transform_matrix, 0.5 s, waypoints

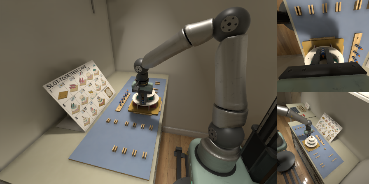R 408 -196 90, 0 -10 -99, 100 -2 0, 19. Base. Camera 274 419 518, 22 -84 -50, -97 -23 -3
matrix: 0.016 1.000 0.002 0.408 0.994 -0.015 -0.104 -0.196 -0.104 0.004 -0.995 0.090; gripper: 0.019
base: 0.000 0.000 0.000

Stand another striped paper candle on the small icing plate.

matrix: 0.017 1.000 -0.002 0.408 0.995 -0.017 -0.095 -0.196 -0.095 -0.001 -0.996 0.125
base: 0.000 0.001 0.000
